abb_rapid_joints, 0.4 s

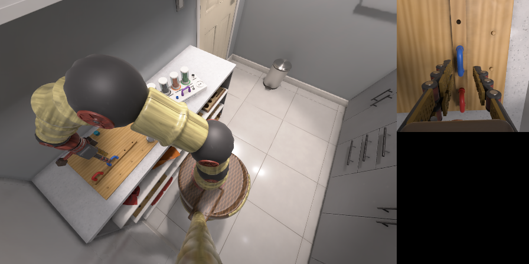R joints -26 6 31 93 0 49 116, 512 237 109, -1 0 -100, -100 0 1, 34. Torso joints 174. Base. Camera 11 141 795, 25 -38 -89, -83 -55 0
MoveAbsJ [-26.1,6.4,31.5,93.0,0.1,49.3,116.3], vmax, fine, tool0;
g_MoveTo 34.0;
Set_torso [173.7];
Set_base [0.0,0.0,0.0];

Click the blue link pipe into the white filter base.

MoveAbsJ [-25.8,7.4,32.6,93.0,0.2,46.7,116.4], vmax, fine, tool0;
Set_base [0.0,-0.1,0.0];
